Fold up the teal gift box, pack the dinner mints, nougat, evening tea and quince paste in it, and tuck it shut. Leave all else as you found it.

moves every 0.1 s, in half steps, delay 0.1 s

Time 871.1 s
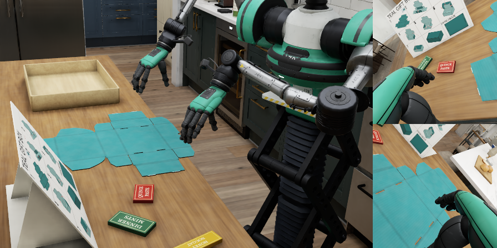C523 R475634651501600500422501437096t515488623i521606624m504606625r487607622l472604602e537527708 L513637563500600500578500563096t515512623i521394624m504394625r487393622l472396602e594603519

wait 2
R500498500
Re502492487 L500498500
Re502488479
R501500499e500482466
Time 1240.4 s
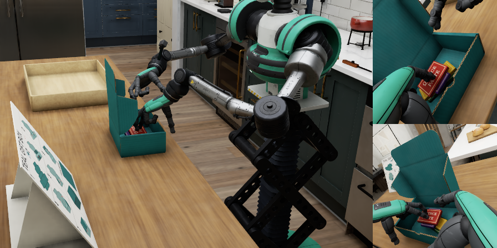C523 R472642654534547419408500461096t515488623i523604625m506607625r490540566l479539560e533624767 L478661622500600499598500480096t515512623i524394624m506389625r490460566l478460559e563623557

L508520500m500520503
Lm500521503
hold
Lm501522503
hold
Lm500521503
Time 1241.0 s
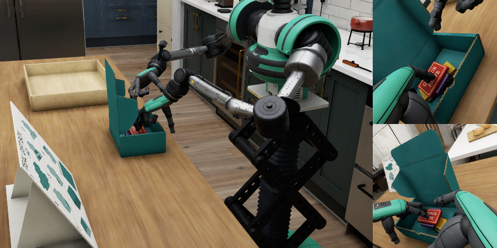C523 R472642654535547419408500461096t515488623i523604625m506607625r490540566l479539560e533624767 L478661622500600499598500480096t515512623i524394624m507393625r490460566l478460559e563623557

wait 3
Lm500517502
hold
Lm500515502
Lm500514502
Lm500513502
Lm500512502
hold
Lm500511502
Lm500510502
hold
Lm500509502
hold
Lm500508502
Lm500507502
hold
Lm500507502
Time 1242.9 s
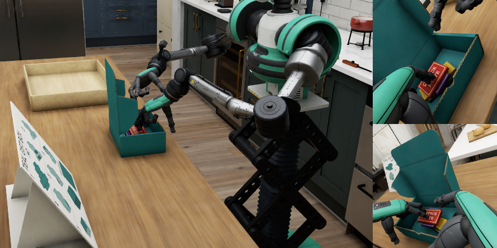C523 R472642654535547419408500460096t515488623i523604625m506607625r490540566l479539560e533624767 L478661622500600499598500479096t515512623i524394624m506396625r490460566l478460559e563623557

Lm500506502
hold
Lm500505502
hold
Lm500505502
Lm500504502
hold
hold
Lm500504502
Lm500503502
hold
hold
Lm500503502
hold
Lm500502502
hold
hold
hold
hold
Lm500502501
hold
Lm500501501
hold
hold
hold
hold
hold
Lm501501502
hold
hold
Lm500501502
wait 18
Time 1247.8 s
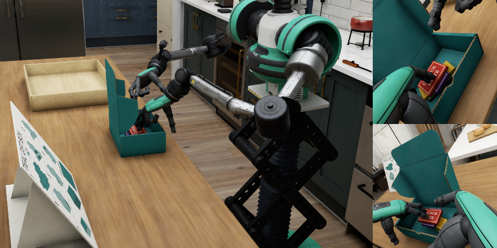C523 R472642654535547419408500460096t515488623i523604625m506607625r490540566l479539560e533624767 L479661622500600499598500479096t515512623i524394624m506393625r490460566l478460559e563623557

hold
hold
hold
hold
hold
hold
hold
hold
hold
hold
hold
hold
hold
hold
hold
Lm500502501
hold
hold
hold
Lm500502502
hold
hold
hold
hold
hold
hold
hold
hold
Lm500503502
Lm500503503
hold
hold
Lm500503502
hold
hold
Lm500503501
hold
hold
hold
hold
hold
hold
hold
hold
hold
hold
Lm500504502
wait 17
Lm500505502
hold
hold
hold
hold
hold
hold
hold
hold
L500496500500496489500
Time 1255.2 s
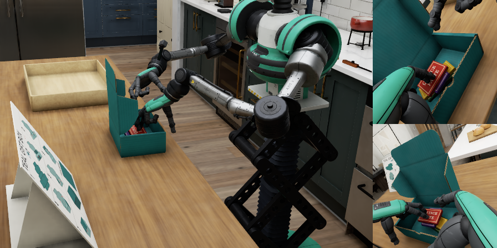C523 R472642654535547419408500460096t515488623i523604625m506607625r490540566l479539560e533624767 L478661622500600499598500479096t515512623i524394624m506393625r490460566l478460559e563623557

L497470503500492489500
L491440506499492493500
R501496501 L494424503500492497500m500498499
R499488504504502510500 L510434490507492499500m500496498
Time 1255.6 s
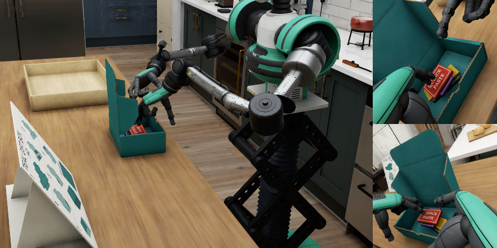C523 R472642654535547419408500460096t515488623i523604625m506607625r490540566l479539560e533624767 L478650622504600500599496485096t515512623i524394624m506397627r490460566l478460559e558620558

R493480510510506521500 L523452475514494500500
R489472511514508528500 L533470462520498503500
R487468513515508533500 L534482458520500503500t500492502i500506501m500503500
R487468513517508534500 L523494455517502500500t500490501i500508501m500509500e557488461
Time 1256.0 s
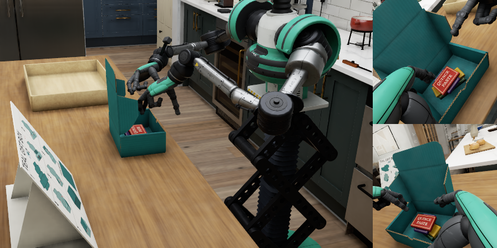C523 R469637657520560423408485465096t515488623i523604625m506607625r490540566l479539560e533618771 L484643616502599512599500487096t515510623i524396625m506395625r490460566l478460559e568618551

R489468514515508533500 L506504452518504496500t500491501i500507501m500511500
R487468515515508533500 L494514431524508493500i500505500m500505500
R486470514515508533500 L487518409531512492500t500497500i500502500
R487474510515508530500 L474518405533512490500t500491501i500504500m500503500r500500499l501500499
